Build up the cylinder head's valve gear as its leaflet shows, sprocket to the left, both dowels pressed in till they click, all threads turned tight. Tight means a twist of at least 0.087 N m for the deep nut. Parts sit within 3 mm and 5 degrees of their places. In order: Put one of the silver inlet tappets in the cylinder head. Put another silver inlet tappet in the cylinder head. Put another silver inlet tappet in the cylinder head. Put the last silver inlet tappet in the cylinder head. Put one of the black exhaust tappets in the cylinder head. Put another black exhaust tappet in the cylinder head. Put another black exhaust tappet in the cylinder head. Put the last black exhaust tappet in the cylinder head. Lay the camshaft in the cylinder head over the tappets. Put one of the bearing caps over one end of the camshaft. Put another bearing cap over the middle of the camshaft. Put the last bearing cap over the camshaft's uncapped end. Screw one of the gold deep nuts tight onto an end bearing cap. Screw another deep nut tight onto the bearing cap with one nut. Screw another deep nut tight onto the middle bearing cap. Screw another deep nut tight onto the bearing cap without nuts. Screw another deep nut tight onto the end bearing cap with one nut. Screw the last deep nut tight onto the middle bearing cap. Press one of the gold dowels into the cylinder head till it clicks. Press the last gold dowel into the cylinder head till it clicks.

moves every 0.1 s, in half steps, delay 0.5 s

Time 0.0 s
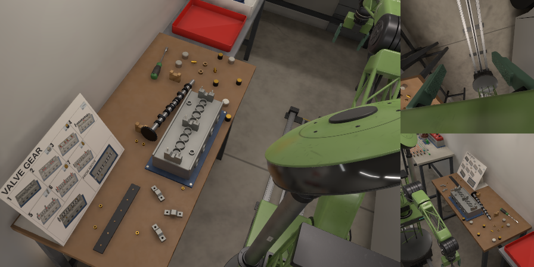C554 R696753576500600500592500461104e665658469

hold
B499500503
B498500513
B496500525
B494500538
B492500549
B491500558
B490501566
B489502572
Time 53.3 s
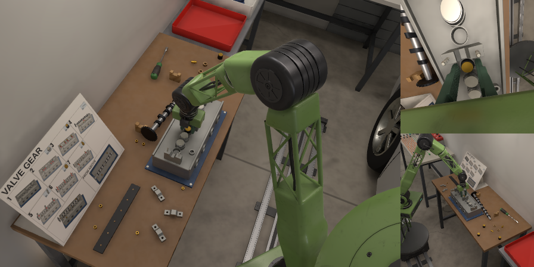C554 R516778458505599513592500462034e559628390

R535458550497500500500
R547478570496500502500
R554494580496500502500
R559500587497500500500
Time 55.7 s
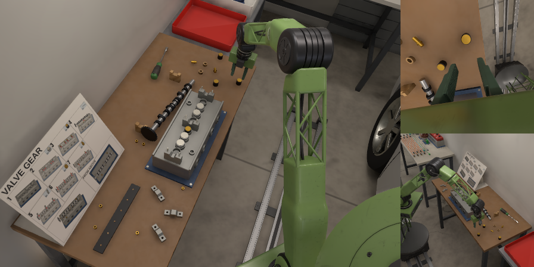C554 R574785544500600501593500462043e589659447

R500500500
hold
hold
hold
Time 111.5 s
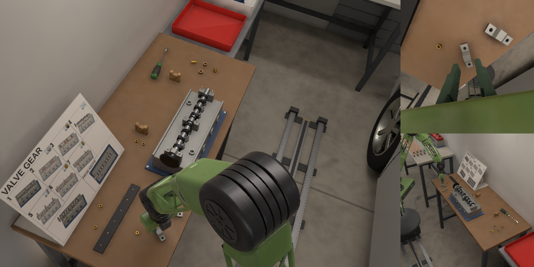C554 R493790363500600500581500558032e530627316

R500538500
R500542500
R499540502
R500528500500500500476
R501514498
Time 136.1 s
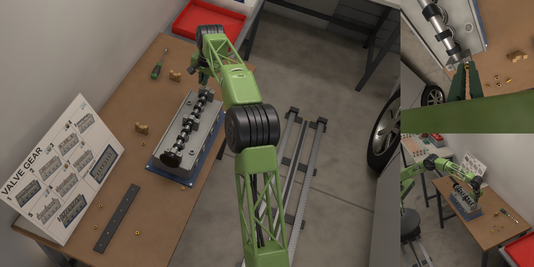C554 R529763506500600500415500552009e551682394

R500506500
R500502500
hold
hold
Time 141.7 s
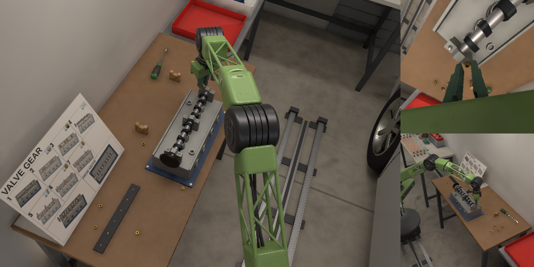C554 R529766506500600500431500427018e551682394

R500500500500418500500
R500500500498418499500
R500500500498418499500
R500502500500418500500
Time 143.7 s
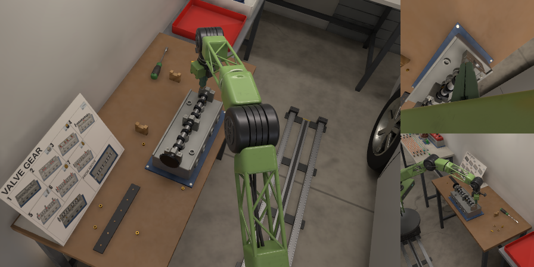C554 R529766506500600500571500570000e551683394

R500500500500418500500
R500502500500418500500
R500500500500418500500
R500500500500420500500
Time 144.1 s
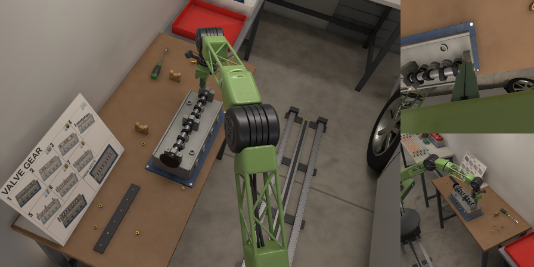C554 R529767506500600500517500598000e551682394

R500500500500420500500
R500500500500418500500
R500500500500418500500
R500502500500418500500
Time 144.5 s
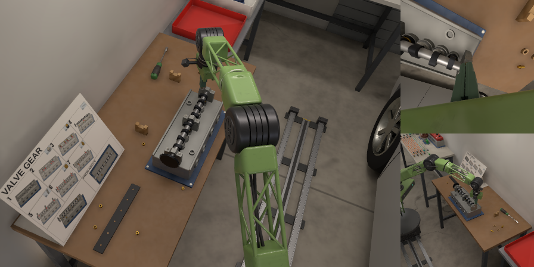C554 R529767506500600500457500590000e551682394

R500502500500418500500
R500502500500428500500
R500506500500460500500
R500510500500498500500
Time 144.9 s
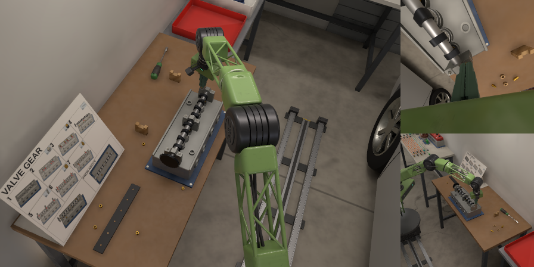C554 R529767506500600500413500549000e551683394

R500508500500540500500
R500508500500570500500
R500508500500582500500
R500510500500584500500
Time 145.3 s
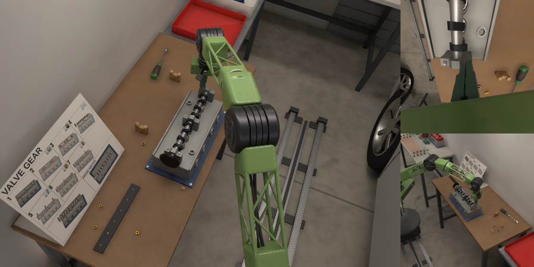C554 R529767506500600500400500502000e551683394

R500510500500584500500
R500510500500584500500
R500512500497584500500
R500512500497584500500
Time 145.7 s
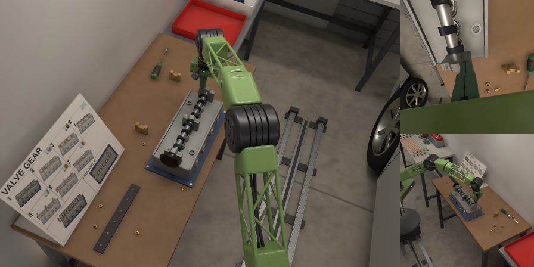C554 R529767506500600500410500543000e551682394

R502512501500584500500
R502512501500584500500
R502512501500584500500
R502514501500586500500
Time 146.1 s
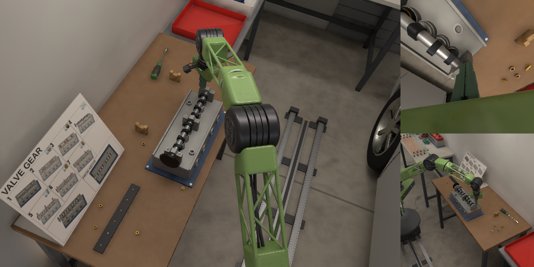C554 R529767505500600500458500591000e551683394

R502514501500586500500
R502514501497584500500
R502514501498584499500
R502514501500584500500
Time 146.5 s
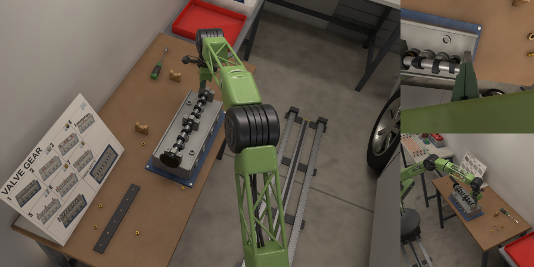C554 R529767505500600500511500599000e551682394

R502514501500584500500
R502514501498584499500
R502514501498584499500
R502514501500584500500
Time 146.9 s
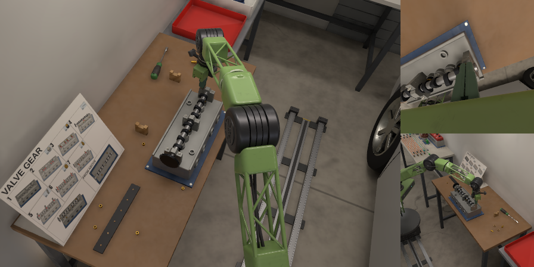C554 R529767505500600500567500574000e551683394

R502514501500584500500
R502514501500584500500
R502514501500586500500
R502514501500586500500
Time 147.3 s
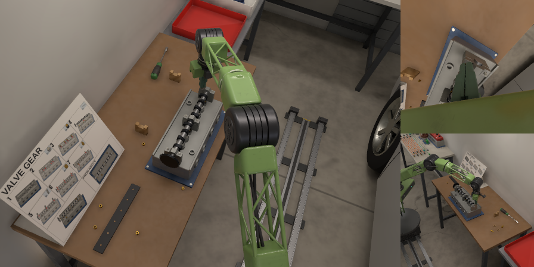C554 R529767506500600500598500522000e551683394

R503514500499584502500
R503514500499584502500
R503514500498584499500
R503514500498584499500
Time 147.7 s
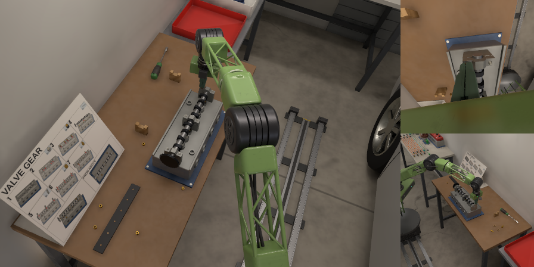C554 R529767506500600501592500461000e551683394

R500514500498584499500
R503514500500584500500
R503514500500584500500
R503514500500584500500
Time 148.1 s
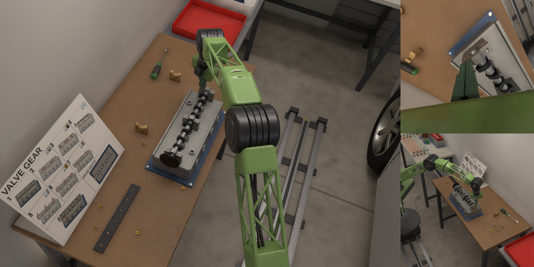C554 R529767506500600500552501415000e551683394

R500514500497584500500
R500514500497586500500
R502514501500586500500
R502514501500584500500
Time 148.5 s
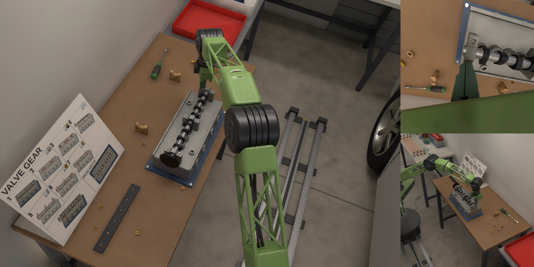C554 R529767506500600501493501400000e551682394

R502514501498584499500
R500514500498568499500
R500514500500536500500
R502514501500512500500
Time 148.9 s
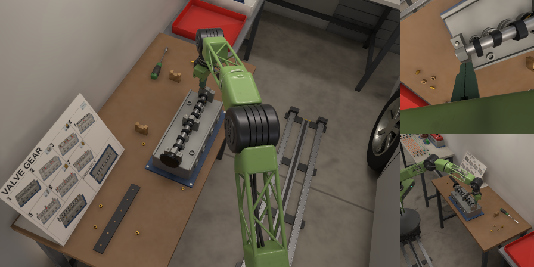C554 R529767506500600500436500423000e551683394

hold
hold
R500504500
R500498500500496500500
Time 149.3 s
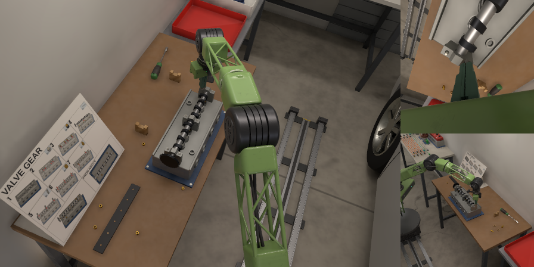C554 R529767506500600500409500459000e551683394

R500496500500466500500
R502496501500436500500
R500500500500422500500
R500500500500418500500
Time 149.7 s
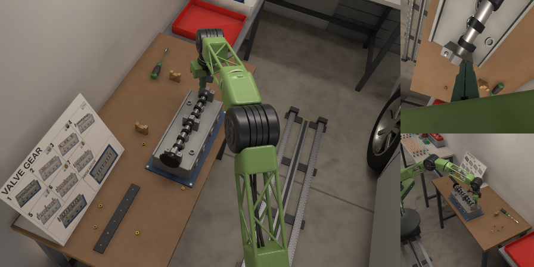C554 R529767506500600500408500460000e551683394

R500500500500418500500
R500500500500418500500
R500500500500418500500
R500500500500418500500
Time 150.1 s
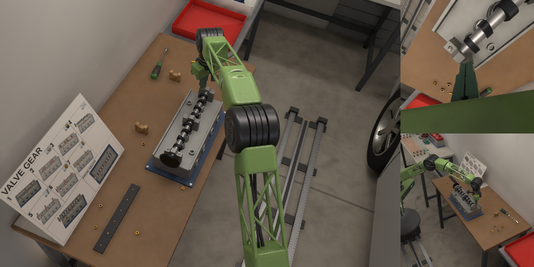C554 R529767506500600500431500427000e551682394

R500502500500418500500
R500500500500418500500
R500500500500418500500
R500500500500418500500
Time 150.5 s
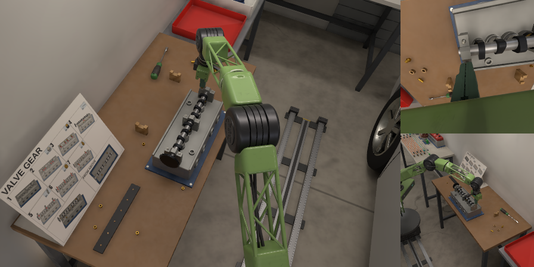C554 R529767506500600500487500401000e551682394

R500500500500418500500
R500500500500420500500
R500500500500420500500
R500500500500418500500
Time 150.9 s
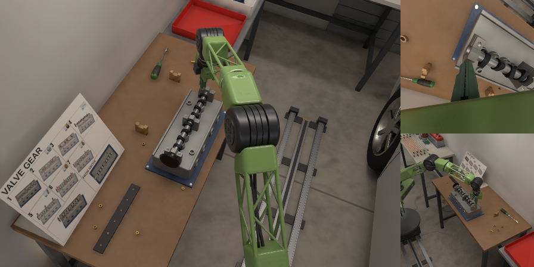C554 R529767506500600500547500412000e551683394

R500500500500418500500
R500502500500418500500
R500502500500418500500
R500500500500418500500
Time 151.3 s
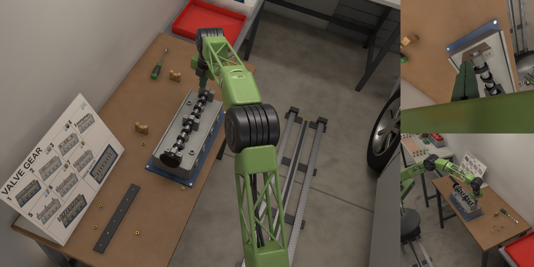C554 R529767506500600500589500455000e551683394

R500500500500418500500
R500500500500418500500
R500500500500418500500
R500500500500418500500
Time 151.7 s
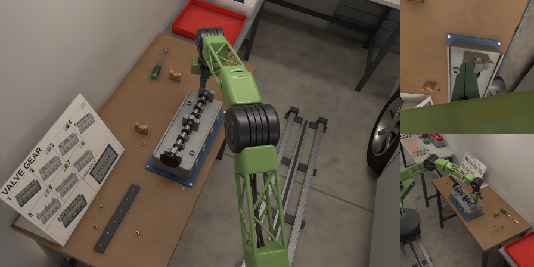C554 R529767506500600500597500523000e551683394

R500500500500418500500
R500500500500418500500
R500500500500418500500
R500500500500418500500
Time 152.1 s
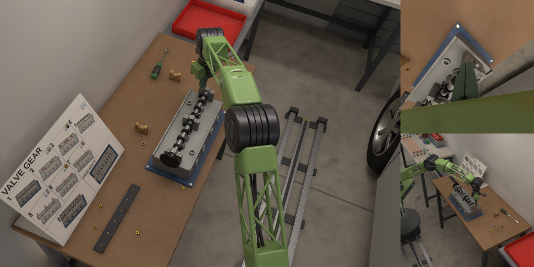C554 R529767506500600500566500575000e551683394

R500500500500420500500
R500500500502420501500
R500502500502418501500
R500500500500418500500
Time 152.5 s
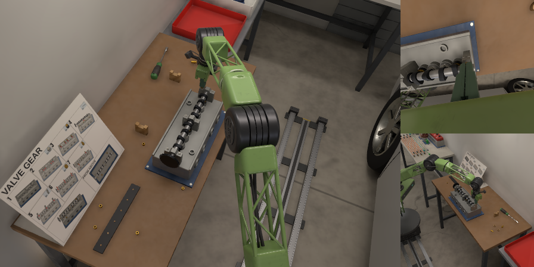C554 R529767506500600500517500599000e551683394

R500500500501418498500
R500500500501418498500
R500498500500418500500
R499502502500418500500
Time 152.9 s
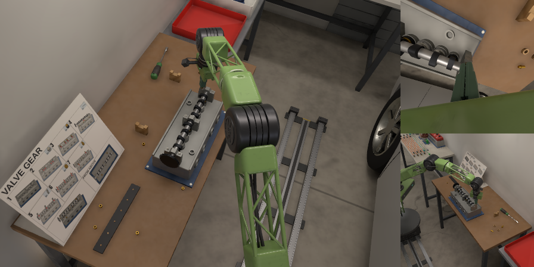C554 R529767506499600500457500590000e551682394

R500500500500418500500
R501500498500428500500
R500508500500460500500
R500510500500498500500
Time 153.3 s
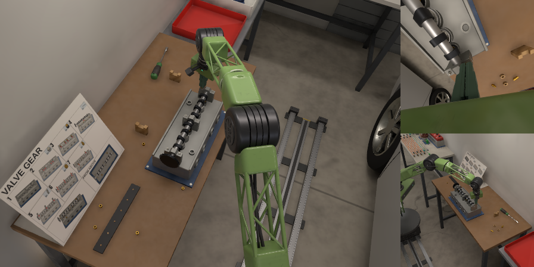C554 R529767506500600500413500549000e551683394

R500508500500540500500
R500508500500570500500
R500510500500582500500
R500510500500584500500
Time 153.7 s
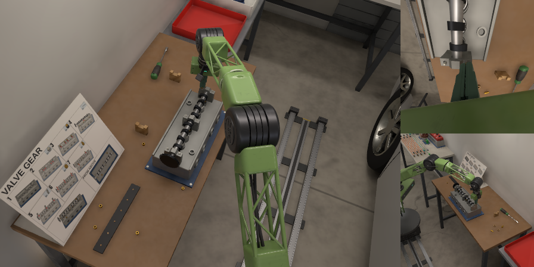C554 R529767506500600500400500502000e551683394

R500510500499584502500
R499510502499584502500
R500512500498584499500
R500512503498584499500
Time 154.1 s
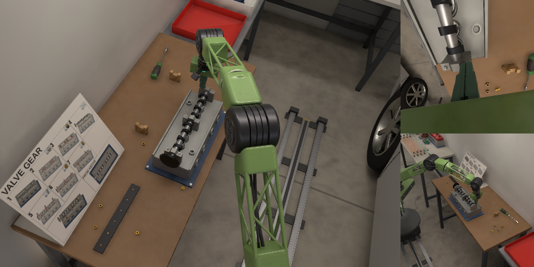C554 R529767506500600501410500543000e551682394

R500512503500584500500
R500512503500584500500
R500514503500586500500
R502514501500586500500
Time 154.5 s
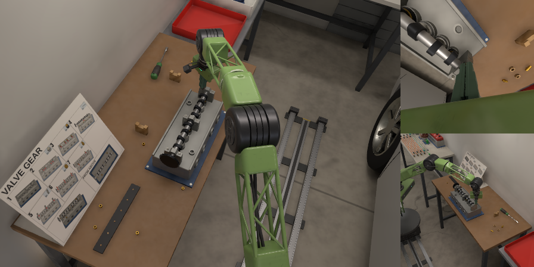C554 R529768505500600500451500587000e551683394

R502514501500584500500
R502514501500584500500
R502514501500584500500
R502514501498584499500
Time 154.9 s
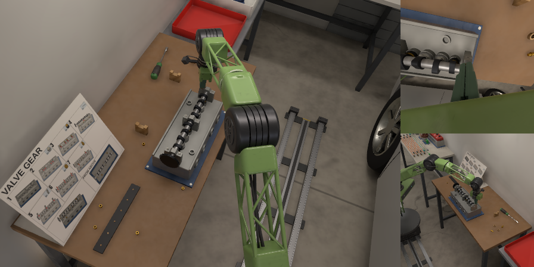C554 R529768505500600500511500599000e551683394

R502514501497584500500
R502514501500584500500
R502514501500584500500
R502514501500584500500
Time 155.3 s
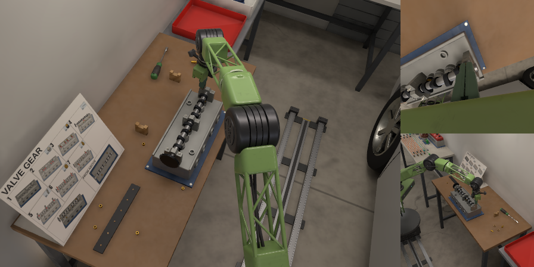C554 R529768505500600501567499574000e551682394

R502514501500584500500
R503514500498584499500
R503514500497584500500
R503514500500586500500
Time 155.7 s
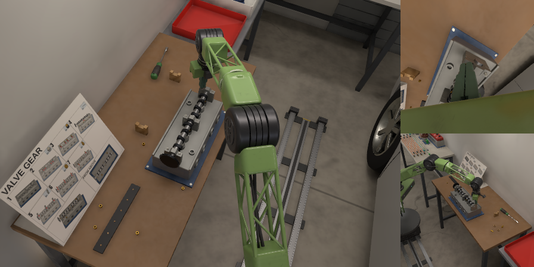C554 R529768506500600501598500522000e551683394

R503514500500586500500
R503514500498584499500
R503514500497584500500
R503514500500584500500
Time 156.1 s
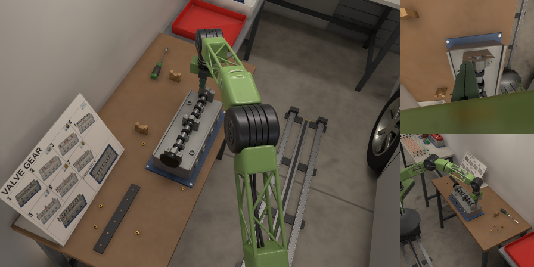C554 R529768506500600500592500461000e551683394

R503514500500584500500
R503514500498584499500
R501514498498584499500
R501514498500584500500
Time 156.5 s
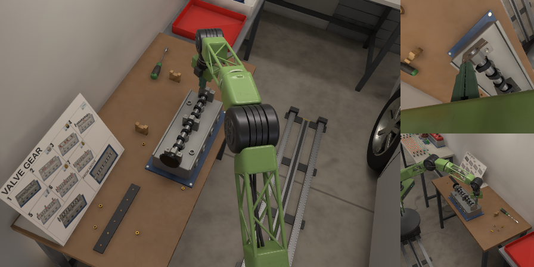C554 R529768506500600500552500415000e551683394

R501514498500584500500
R503514500497584500500
R501514498497584500500
R500514500500584500500
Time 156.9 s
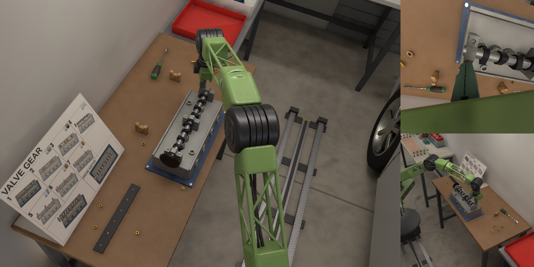C554 R529768506500600500493501400000e551683394

R500514500500584500500
R500514500498570499500
R500514500498538499500
hold
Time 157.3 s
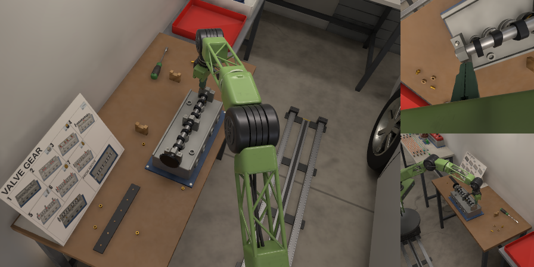C554 R529768506500600500437500423000e551683394

hold
R500504500
R500498500500496500500
R500496500500466500500
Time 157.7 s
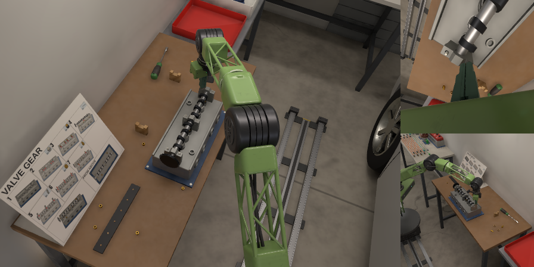C554 R529768506500600500409500459000e551683394

R500496500500436500500
R502500501500422500500
R500500500500418500500
R500500500500418500500
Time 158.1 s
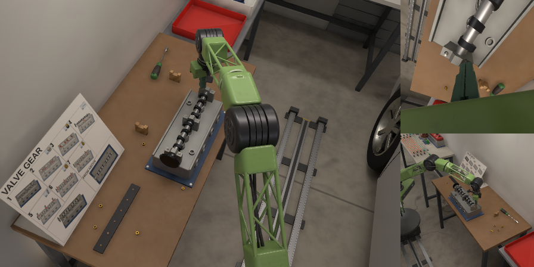C554 R529768506500600500409500459000e551683394

R500500500500418500500
R500500500500418500500
R500500500500418500500
R500500500500418500500
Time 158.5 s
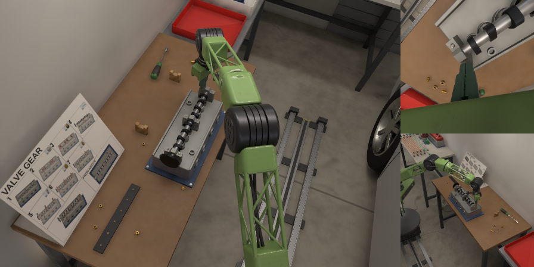C554 R529767506500600500450500413000e551683394

R500500500500418500500
R500500500500418500500
R500502500498418499500
R500502500498418499500
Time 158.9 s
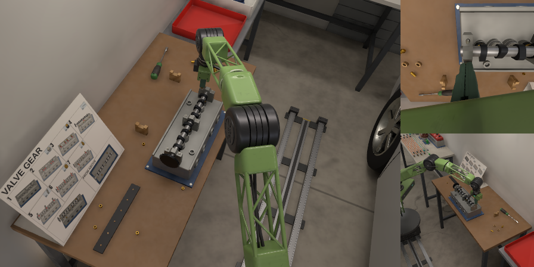C554 R529767506500600500502500400000e551682394

R500502500500418500500
R500498500500418500500
R500498500500418500500
R500502500500420500500
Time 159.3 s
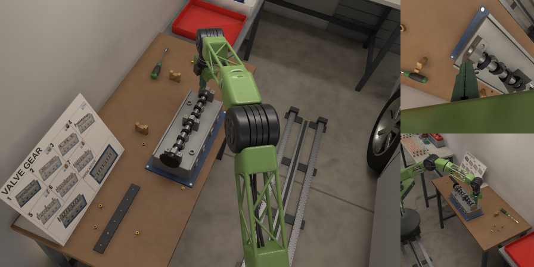C554 R529767506500600500560500420000e551683394

R501500498500420500500
R500500500500418500500
R500500500500418500500
R500500500500418500500
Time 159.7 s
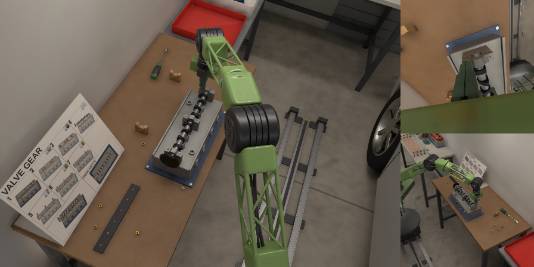C554 R529767506500600500595500470000e551683394

R500500500500418500500
R500500500500418500500
R500500500500418500500
R500500500500418500500
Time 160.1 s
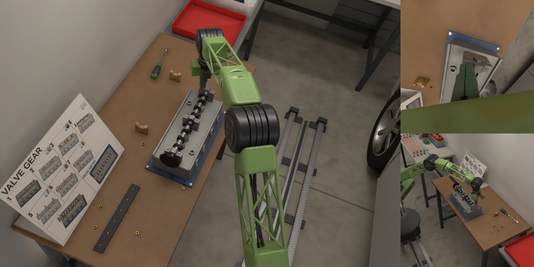C554 R529767506500600500595500530000e551682394

R500502500500418500500
R500502500500418500500
R500500500500418500500
R500500500500418500500
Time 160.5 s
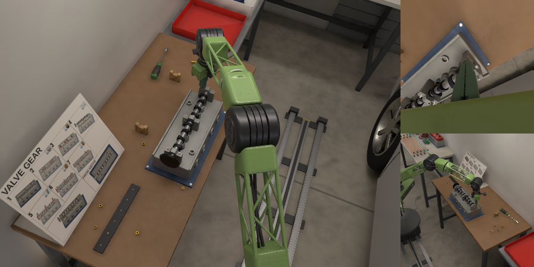C554 R529767506500600500553500585000e551682394

R500500500500418500500
R500500500500418500500
R500500500501420498500
R500500500501420498500
